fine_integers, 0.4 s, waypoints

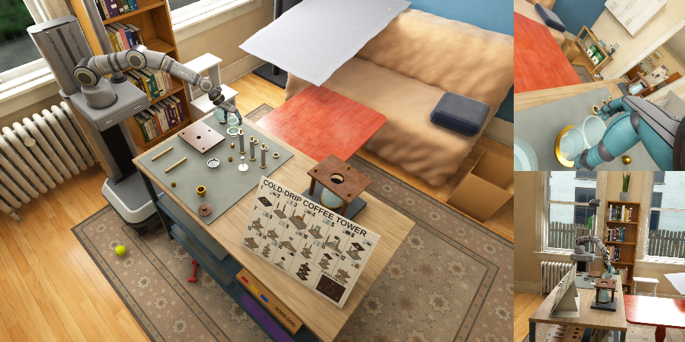R 580 401 97, 7 2 -100, 95 30 8, 70, tips 13 -2 105, 17 80 106, 3 81 105. Base. Camera 1494 -355 1063, -46 47 -75, 72 70 -1
58033,40053,9674,18272,24983,938,6990,1265,-198,10471,1723,8028,10588,329,8074,10544,0,0,0

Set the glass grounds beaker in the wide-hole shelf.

57997,40092,9229,18241,25011,1050,6861,1272,-14,10469,1723,7876,10589,330,7821,10546,-49,-46,1
